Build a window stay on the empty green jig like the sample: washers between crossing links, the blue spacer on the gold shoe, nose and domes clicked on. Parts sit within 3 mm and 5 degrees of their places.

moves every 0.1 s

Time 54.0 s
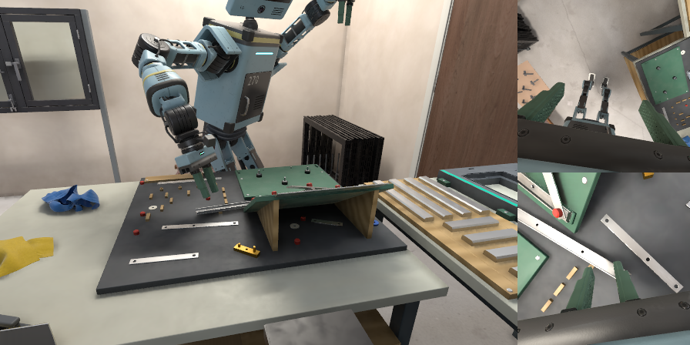C522 R469594435534592481453499412029e417504501 L590477580501600499453500412110e573458646

B522475500
B526471500
B529468500
B530466500
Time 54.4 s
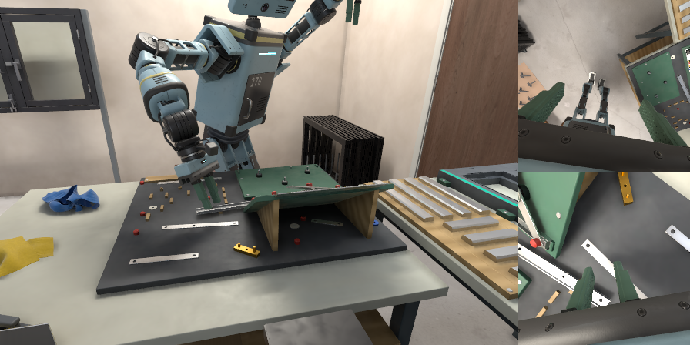C522 R472594419534592482453500412029e421504486 L593477563501600500453500412110e577458630

B529466500
B527469499
B524472499
B521477500
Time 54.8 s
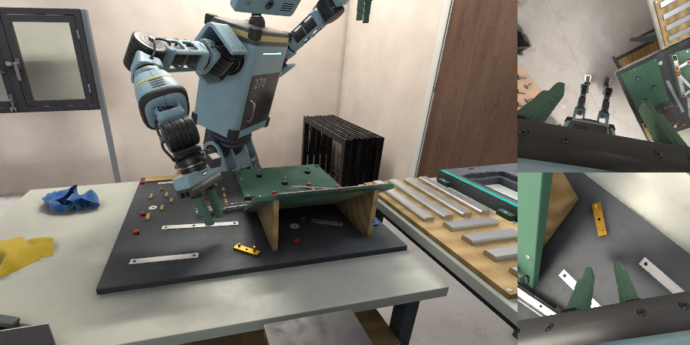C522 R476595400534592482453500412029e424504468 L597477545501600500453500412110e581458612

B515483500
B509489500
hold
hold
